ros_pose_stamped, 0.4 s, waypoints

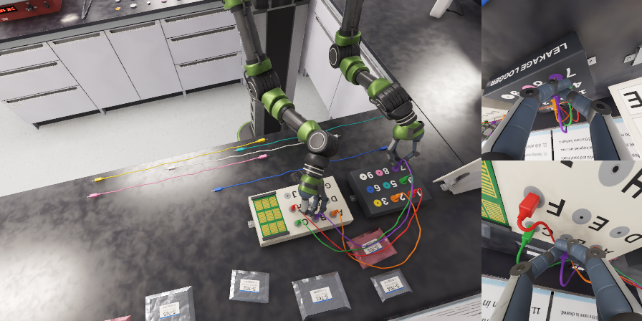R 738 -136 85, 51 5 -86, -40 90 -19, 0, tips 0 -6 144, 12 -2 144, -12 14 147. L 637 230 83, 55 -14 -82, 50 85 18, 0, tips 0 1 142, 12 5 143, -12 -18 147. Base. Camera 974 -388 920, -51 7 -86, 24 97 -6
right_pose: {position: {x: 0.7378, y: -0.1359, z: 0.0851}, orientation: {x: -0.223, y: 0.937, z: -0.037, w: 0.265}}
right_gripper: {position: 0.0000}
right_thumb: {thumb_x: 0.0000, thumb_y: -0.0056, thumb_z: 0.1440}
right_index: {index_x: 0.0115, index_y: -0.0019, index_z: 0.1441}
right_middle: {middle_x: -0.0115, middle_y: 0.0145, middle_z: 0.1467}
left_pose: {position: {x: 0.6372, y: 0.2298, z: 0.0831}, orientation: {x: 0.276, y: 0.914, z: 0.010, w: 0.296}}
left_gripper: {position: 0.0000}
left_thumb: {thumb_x: 0.0000, thumb_y: 0.0010, thumb_z: 0.1418}
left_index: {index_x: 0.0115, index_y: 0.0048, index_z: 0.1429}
left_middle: {middle_x: -0.0115, middle_y: -0.0180, middle_z: 0.1469}
base: {forward: 0.0000, left: 0.0000, turn_left: 0.000}

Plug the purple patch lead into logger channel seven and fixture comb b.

right_pose: {position: {x: 0.7379, y: -0.1366, z: 0.0820}, orientation: {x: -0.223, y: 0.938, z: -0.038, w: 0.263}}
right_thumb: {thumb_x: 0.0000, thumb_y: 0.0197, thumb_z: 0.1289}
right_index: {index_x: 0.0115, index_y: -0.0194, index_z: 0.1329}
right_middle: {middle_x: -0.0115, middle_y: -0.0146, middle_z: 0.1317}
left_pose: {position: {x: 0.6374, y: 0.2306, z: 0.0807}, orientation: {x: 0.276, y: 0.915, z: 0.011, w: 0.295}}
left_thumb: {thumb_x: 0.0000, thumb_y: -0.0239, thumb_z: 0.1239}
left_index: {index_x: 0.0115, index_y: 0.0232, index_z: 0.1301}
left_middle: {middle_x: -0.0115, middle_y: 0.0126, middle_z: 0.1326}
